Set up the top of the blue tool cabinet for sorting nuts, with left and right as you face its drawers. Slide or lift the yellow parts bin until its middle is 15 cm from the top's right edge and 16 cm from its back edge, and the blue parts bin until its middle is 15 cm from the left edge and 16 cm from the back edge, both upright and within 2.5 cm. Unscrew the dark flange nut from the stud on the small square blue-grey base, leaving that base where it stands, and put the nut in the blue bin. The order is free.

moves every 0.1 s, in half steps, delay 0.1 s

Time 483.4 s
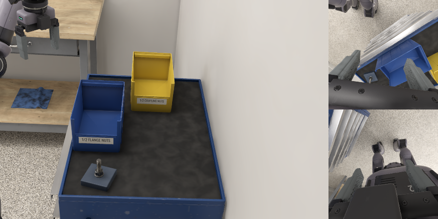C534 R378658475501600500431500428094e330622424 L419648535500600500568500573094e391616598

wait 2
L501500503500498500500
L503500506497494501500
L505500512495490502500
L508502515492486502500
L510504519489482503500
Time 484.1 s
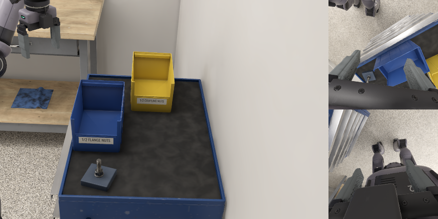C534 R378658475501600500431500428094e330622424 L420649537499600496563504578094e390618601

L511506522489480503500
L512506524488478505500
L511508526486474509500e505538530
L513512527485472510500e510546532
L515516526484472512500e508548532
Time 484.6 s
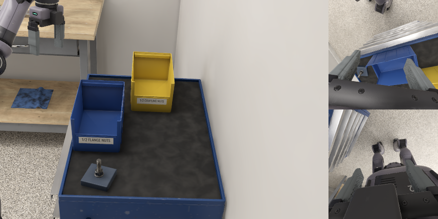C534 R377658475501600500431500428094e330622424 L423651544495598483543518589094e391628609

L515520524485472515500e509552530
L514524521485472515500e514558528
L515526519486472517500e518562526
L516528513485472519500e521562520
L513530505486474522500e526564514
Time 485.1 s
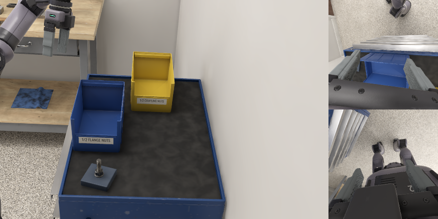C534 R378658475501600500431500428094e330622424 L427658550486593465514536592094e395644616

L513532498489476524500e532562508
L512534490491478525500e538564502
L511532483494480524500e541560495
L510528478498484524500e546550486
L507526470501486523500e549546481
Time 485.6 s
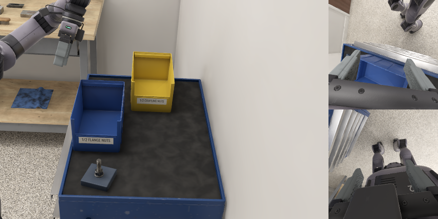C534 R378658475501600500431500428094e330622424 L430666547474585455486543589094e405661616

L505522464505486521500e552542476
L503518461508488518500e552532471
L502514458512490516500e552520467
Re501502498 L500510457514490512500e549512463
L499506456517488511500e548500462
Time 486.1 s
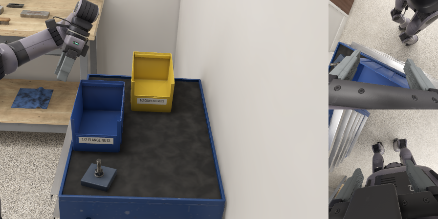C534 R378658475501600500431500428094e330623424 L431671536464584459469531590094e420668607

L496502457519488508500e541492461
L494500460521488502500e538488459
L496498466522486498500e533480459
Re500496500 L496496469522484496500e525468466
L496494473523482494500e519462469
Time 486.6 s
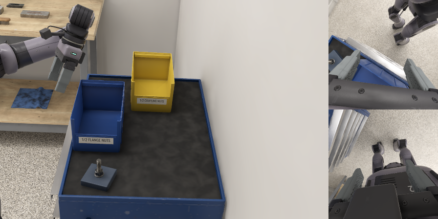C534 R378658475500600500431500428094e330622423 L430671525466590471458513590094e430664597

L497490476525478491500e517456468
L500488479524478488500e512450470
L501488485520478488500e505454478
L503488490518478487500e501456482
L504490493517478486500e497460485
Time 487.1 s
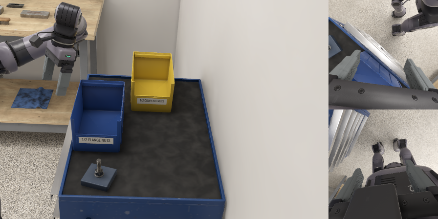C534 R378658475501600500431500428094e330622424 L430668520480597486440499580094e432651590

L505488496515478485500e495462488
L504488500514480487500e492462489
L504490502511480488500e490466493
L504490502508482489500e491474495
L505490503507484490500e491476495
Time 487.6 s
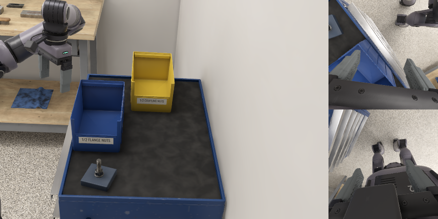C534 R378658475501600500431500428094e330622424 L431665520494600496426499567094e430642587

L505492503506488492500e491480495
L504494502506490494500e493484496
L502496501503492495500
hold
hold
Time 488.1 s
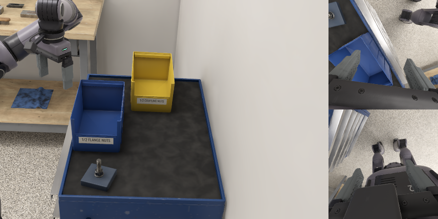C534 R377658475501600500431500428094e330622424 L432664521500600500420500560094e429639587

L516504483500500500460
L534508462502500501460
L552512442502500501460e511474454
L563516429e512472443
L569516426e515476433
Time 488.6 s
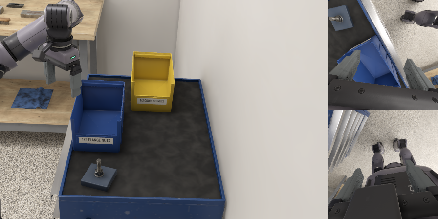C534 R377658475501600500431500428094e330622424 L442666509499600501420499560074e431634577

L570518424498500499471e515482426
L569518421e513486421
L569518421e513492416
L567526425e513502416
L561538433e512512422
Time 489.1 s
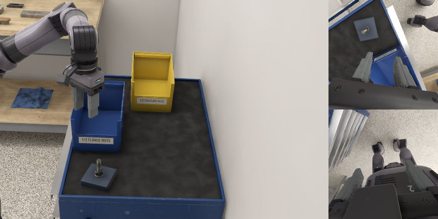C534 R377658475501600500431500428094e330622424 L461672489499600501420499560045e435631554

L551552443
L540560455
L530558469
L520546479
L508526489
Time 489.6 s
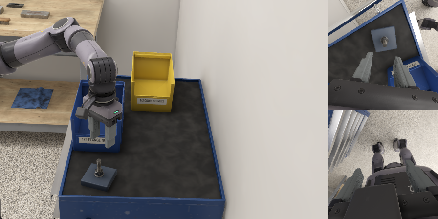C534 R378658475501600500431500428094e330622424 L472686478500600501420499560045e438637542

L502508496
hold
hold
L496508500500486500500
L489518499500470500500
L485526499499456502500
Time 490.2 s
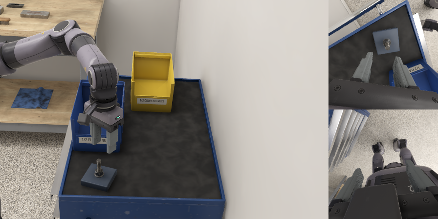C534 R378658475501600500431500428094e330622424 L471689478500600500416500554045e439638542

L485532499499448502500
L489540499500444500500
L496546498500444500500
L500550500500446500500
L500548500500448500500
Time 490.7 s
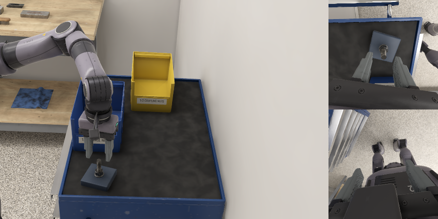C534 R377658475501600500431500428094e330622424 L468699477500600500400500507045e440640543

L500542500500452500500
L500536500500460500500
L500532500500476500500e507520504
L500526500498492499460e509522505
L500514500500500500460
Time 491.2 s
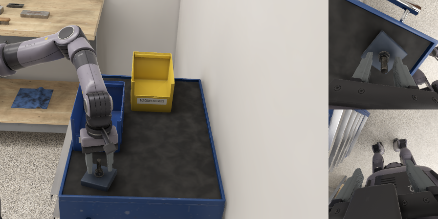C534 R378658475501600500431500428094e330622424 L468710477500600500404500473045e442645544

L500504500500502500460
L500500500500500500466
hold
hold
hold
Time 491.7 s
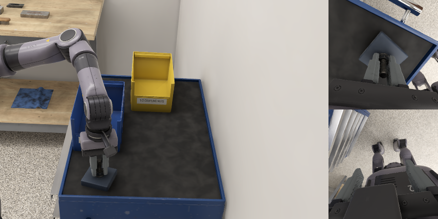C534 R377658475501600500431500428094e330622424 L468711477500600500404500473020e442645543

hold
L502512501
L502522501
L502532501
L502538501
L502538501501488503500
L502532501501474503500
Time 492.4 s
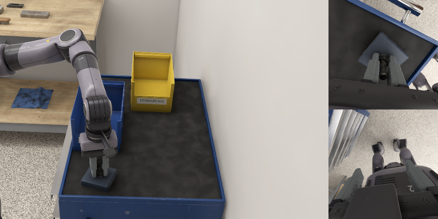C534 R377658475501600499431500428094e330622424 L468712477501600499404501471020e442646544

L502532501501460503500
L502532501501452503500e506518501
L502532501501448503500e506518501
L502532501501450503500e504510497
L502532501502468501500e504510497
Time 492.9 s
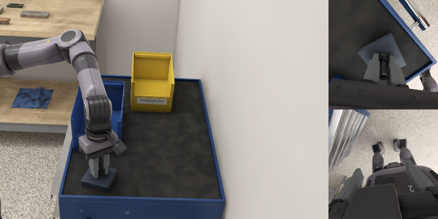C534 R377658475501600500431500428094e330622424 L468712477501600499424500435020e442646544

hold
hold
hold
L502532501501460503500
L502532501501420503500
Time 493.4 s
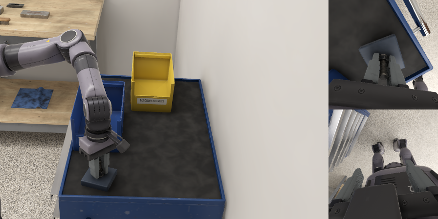C534 R377658475501600500431500428094e330622424 L468712477501600499436500423020e442646544

L502528501501406503500e503510499
L502524501501404503500e503510499
L500520500500404504500
L500514500501404503500
L500510500501404503500e503506499
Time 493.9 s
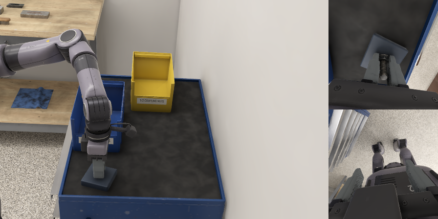C534 R377658475501600500431500428094e330622424 L468712477501600500519500402020e442645543

L500506500499404502500
L500506500499404502500
L500506500499404502513
L500502500499408502500
L500500500499418502500
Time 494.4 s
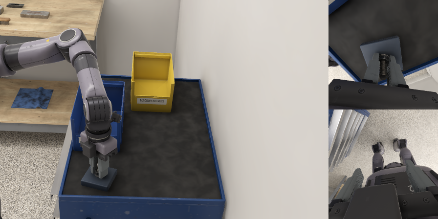C534 R377658475501600500431500428094e330622424 L468712477501600500588500453020e442644543

L500498500499452502500
L500498500499484502500
hold
L500500500500500500500
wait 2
L501500498500550500500
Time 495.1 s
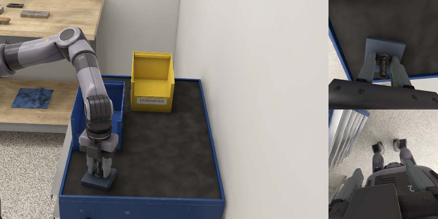C534 R378658475501600500431500428094e330622424 L468712477500600500596500473033e441644543

L501500498500600500500
L500500500500616500500
L500500500498618499500e502506505
L500500500498618499500
L500500500499618497500
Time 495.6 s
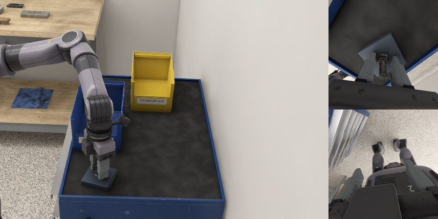C534 R378658475501600500431500428094e330622424 L469712477500600500537500407033e442647544

L500500500501618498500
L500500500500620500500
L500500500500620500500
L500500500498618499500e503506504
L500500500498618499500
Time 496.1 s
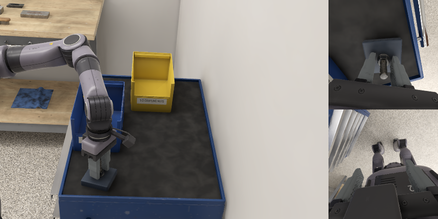C534 R378658475501600500431500428094e330622424 L468711477500600500432500426033e444650545

L500498500499618497500
L500500500501620498500
L500500500501620498500
L501500498500618500500e500504500
L500500500500618500500
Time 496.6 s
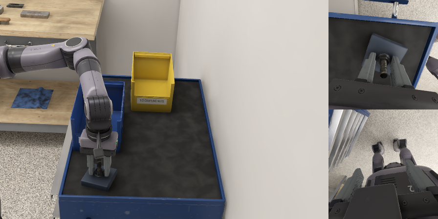C534 R378658475501600500431500428094e330622424 L468711477500600500404500529033e444652545

L500500500500618500500
L500500500500618500500
L500500500498618499500
L500500500499620497500e501502503
L500502500501618498500
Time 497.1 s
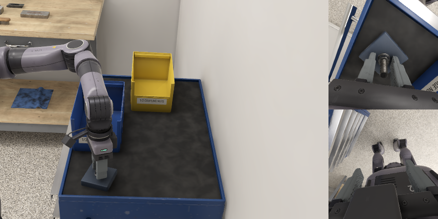C534 R378658475501600500431500428094e330622424 L469711477500600500485500599033e445655545

L500500500500614500467
L500500500500602500500
L500500500500574500500
L500500500500500500500
L500500500500422500500e498490499
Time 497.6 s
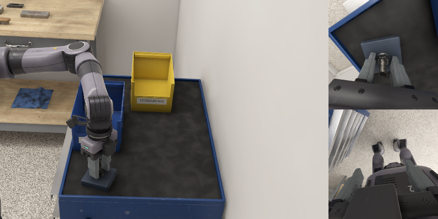C534 R377658475501600500431500428094e330622424 L468711477499600500564500577021e445656545

L500504500500388500500
L500506500500382500500
L500506500501382503500
L500506500501382503500e497492501
L501508498499380502500
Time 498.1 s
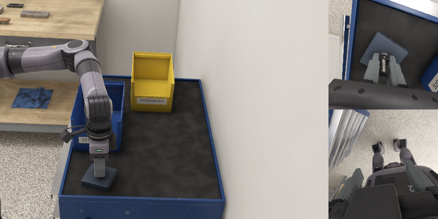C534 R377658475501600500431500428094e330622424 L469711477500600500466500594020e444654545

L501508498500380500500
L501508498499382502500
L501508498499382502500e498492499
L501508498499382502500e497488496
L502508496500380500500
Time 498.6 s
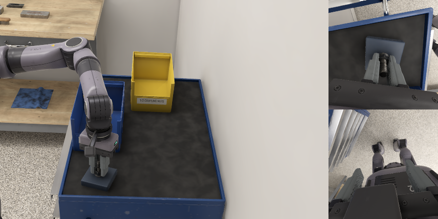C534 R377658475501600500431500428094e330622424 L468711477500600500400500510020e444651545

L502508496502382501500
L502508496499382502500
L501508498499380502500
L503508499499380502500
L503508499499382502500e496488498
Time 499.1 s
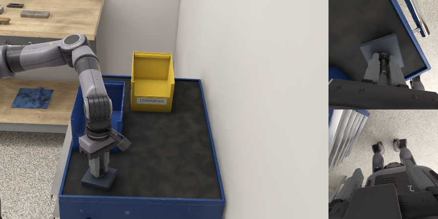C534 R377658475501600500431500428094e330622424 L468711477500600500448500414020e443649545

L503508499501382503500e496486495
L503508499501382503500e496490495
L503508499500382500500e497492496
L502506501502380501500e496490495
L502504501501384503513
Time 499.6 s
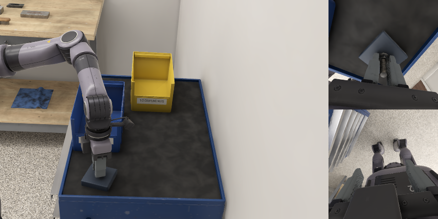C534 R377658475501600500431500428094e330622424 L468711477500600500554500416020e442646543

L502504501499398502500
L502504501500414500500
L502504501502450501500
hold
hold
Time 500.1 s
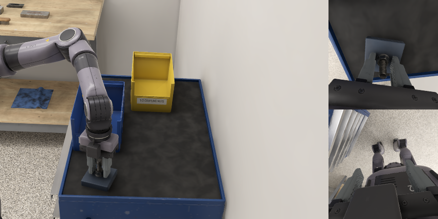C534 R378658475501600500431500428094e330622424 L469711477500600500596500474033e441644543

hold
hold
hold
L499500502500550500500
L499500502498600499500
L500500500498616499500e504508505
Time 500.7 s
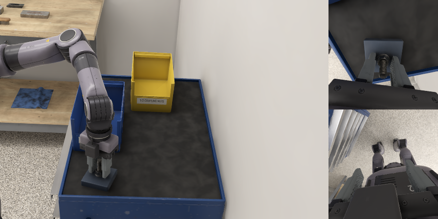C534 R377658475501600500431500428094e330622424 L468711477500600500580500440033e442646544

L500498500500616500500
L498498499500618500500
L500500500498620499500
L502500501498618499500
L500500500501618498500e500504500
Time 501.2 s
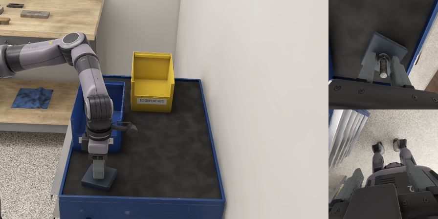C534 R378658475501600500431500428094e330622424 L468711477499600500482500402033e443649545

L500498500501618498500
L500498500498618499500
L502500501498618499500
L500500500500620500500
L498500499500620500500
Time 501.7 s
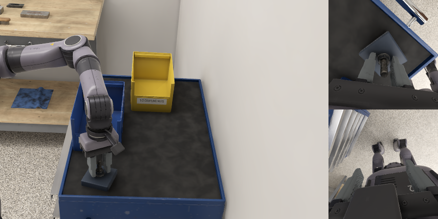C534 R378658475501600500431500428094e330622424 L468711477500600500404500473033e444651545

L500500500498618499500e502504501
L500500500499618497500
L500500500499618497500
L500500500501618498500
L500500500500618500500
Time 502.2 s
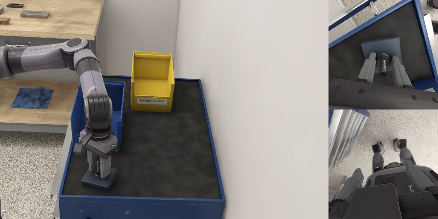C534 R378658475501600500431500428094e330622424 L468711477500600500434500575033e444654545

L500500500500618500500e500502500
L502500501501618498500
L500500500501620498500
L500500500500616500467
L500500500500602500500
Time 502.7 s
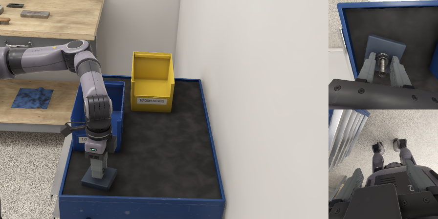C534 R378658475501600500431500428094e330623424 L468711477500600500538500593033e445655545

L500500500500576500500
L500500500500500500500e499496502
L500502500500424500500e498488499
L500504500500388500500
L500506500499382502500
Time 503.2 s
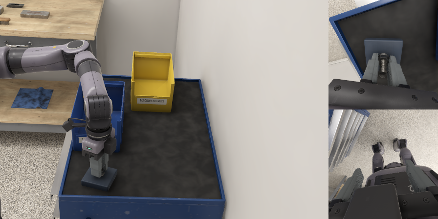C534 R377658475501600500431500428094e330622424 L468711477501600500520500598023e445654545

L500508500499382502500
L500508500501382503500
L500508500501382503500e497494501
L500508500499382502500e498490499
L500508500502382501500e497494501
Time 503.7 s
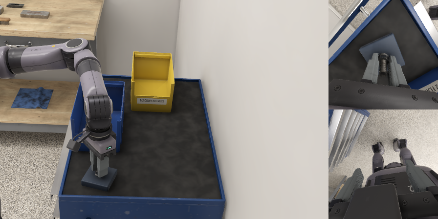C534 R377658475501600500431500428094e330622424 L468711477500600500421500561023e444653545

L500508500501380503500e498494499
L500508500501380503500
L499508502502382501500
L499508502502380501500
L499508502501382503500
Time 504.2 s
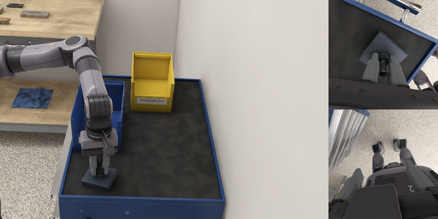C534 R377658475501600500431500428094e330622424 L468711477500600500411500455023e444651545

L499508502501382503500e496490498
L499508502501382503500e496488498
L500508500501382503500e496490498
L500508500501382503500
L500510500502382501500
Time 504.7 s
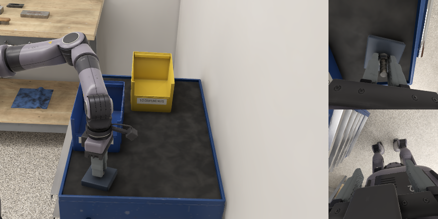C534 R377658475501600500431500428094e330622424 L469710477500600500501500400023e443648544

L500508500502382501500
L498506499499382502500
L498504499499384502510
L498504499501396503500e494484494
L498504499501416503500
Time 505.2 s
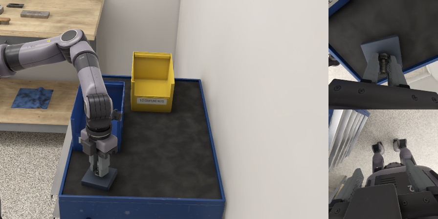C534 R377658475501600500431500428094e330622424 L469710477500600500588500453023e442645544

L498504499500450500500
hold
hold
L500504500
hold
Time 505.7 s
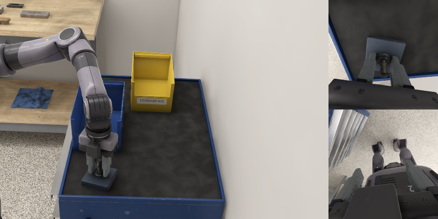C534 R378658475501600500431500428094e330622424 L468711477500600500596499473033e441644543

hold
L500500500500550500500
L500500500500598500500
L500500500500616500500
L500498500500618500500
L500498500501618498500
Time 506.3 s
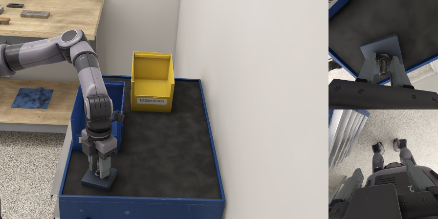C534 R378658475501600500431500428094e330622424 L468711477500600500557500418033e443647544

L500500500501618498500e502506501
L500500500500618500500
L500500500500618500500
L502500501498618499500
L502500501498620499500
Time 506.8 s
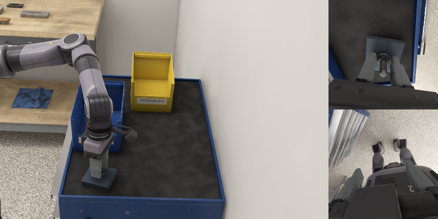C534 R378658475501600500431500428094e330622424 L468711477500600500451500413033e444650545

L500500500501620498500e500504500
L500500500501618498500
L499498497500618500500
L500500500498618499500
L502500501498618499500
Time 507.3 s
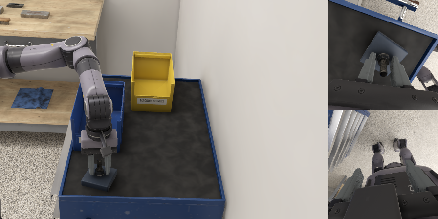C534 R378658475501600500431500428094e330622424 L469710477500600500400500507033e444652545

L502500501501618498500e501504503
L500500500501618498500
L498500499500618500500
L500502500500618500500
L500500500498618499500e501502503
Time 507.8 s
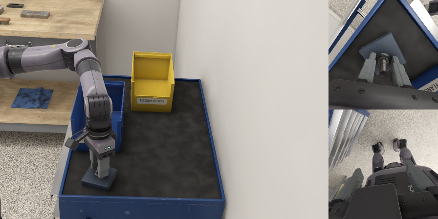C534 R377658475501600500431500428094e330622424 L469710477500600500462500593033e445655546

L500500500500618500500
L500498500501616498467
L500500500501604498500
L500500500500576500500
L500500500500498500500
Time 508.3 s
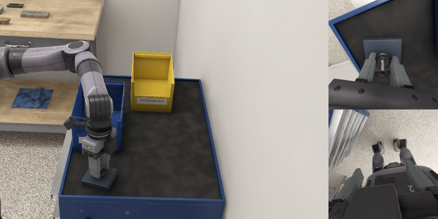C534 R378658475501600500431500428094e330622424 L469710477500600500560500580033e445656546

L500502500500422500500e498490499
L500504500500388500500
L500506500500384500500
L500508500499382502500
L500508500499382502500
